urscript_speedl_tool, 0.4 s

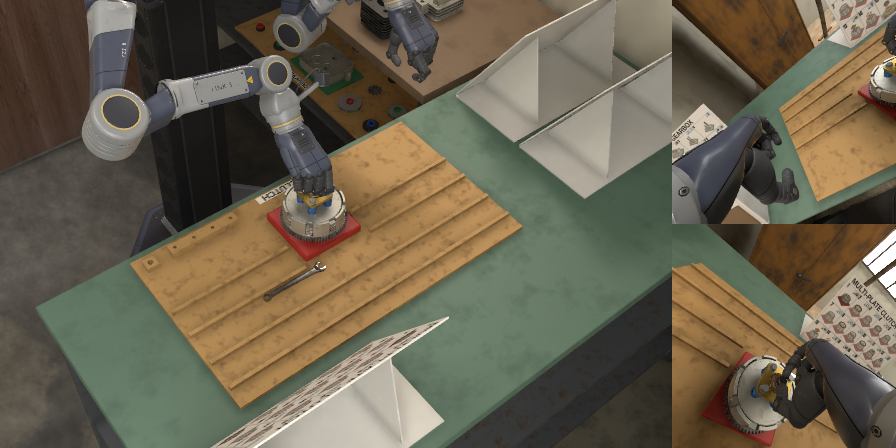R -2 1187 1089, 2 100 -3, 61 -4 -79, 4, tips 17 32 106, 18 59 109, 6 45 65, -10 42 58, -22 41 53. L 179 1101 1332, 0 100 0, -62 0 79, 24, tips 16 -20 106, 16 -74 108, 6 -44 74, -10 -40 66, -22 -39 59. Base. Camera 1303, 3 76 65, 100 -3 0

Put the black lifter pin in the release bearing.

speedl(in_tool([0.000, 0.000, -0.012, 0.00, 0.00, 0.00]), a=5) # right
rq_move(219) # right
set_thumb([0.000, -0.009, 0.000]) # right
set_index([-0.003, 0.017, -0.002]) # right
set_middle([0.000, -0.003, 0.012]) # right
set_ring([0.000, -0.001, 0.008]) # right
set_little([-0.002, 0.002, 0.003]) # right
speedl(in_tool([0.000, 0.000, 0.000, 0.00, 0.00, 0.00]), a=5) # left
rq_move(190) # left
set_thumb([0.000, 0.000, 0.000]) # left
set_index([0.000, 0.000, 0.000]) # left
set_middle([0.000, 0.000, 0.000]) # left
set_ring([0.000, 0.000, 0.000]) # left
set_little([0.000, 0.000, 0.000]) # left
set_base([0.000, 0.000, 0.000])
